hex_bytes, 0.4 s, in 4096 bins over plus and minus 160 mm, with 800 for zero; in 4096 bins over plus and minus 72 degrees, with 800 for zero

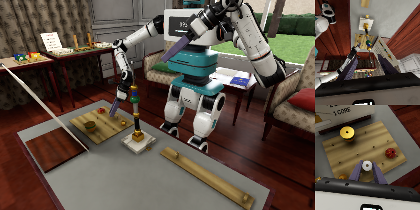R -289 562 936, -47 88 -11, -23 0 97, 37. L 43 153 671, -67 69 28, -38 0 -92, 80. Camera 604, -1 48 88, 100 1 0

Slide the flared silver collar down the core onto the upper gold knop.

9906D83FF86480173EFF680080080080080080060E
